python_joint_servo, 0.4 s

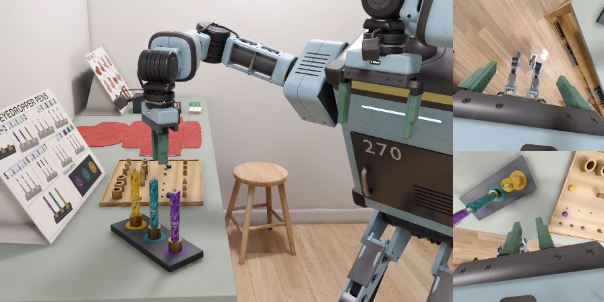R joints -19 115 48 103 105 -84 47, 481 -413 172, 1 0 -100, -28 -96 0, 27. L joints 148 21 -82 108 -58 98 -89, 363 41 326, 0 0 -100, 0 -100 0, 110. Torso joints 382. Base. Camera 1083 393 526, -68 -66 -32, -71 71 2
right.servo_j([-0.338, 2.008, 0.839, 1.796, 1.835, -1.457, 0.823])
right.gripper.move(0.027)
left.servo_j([2.590, 0.369, -1.431, 1.889, -1.005, 1.709, -1.546])
left.gripper.move(0.110)
torso.move(0.382)
base.move(0.000, 0.000, 0.000)

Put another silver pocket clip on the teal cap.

right.servo_j([-0.216, 1.729, 0.747, 1.794, 1.686, -1.566, 0.788])
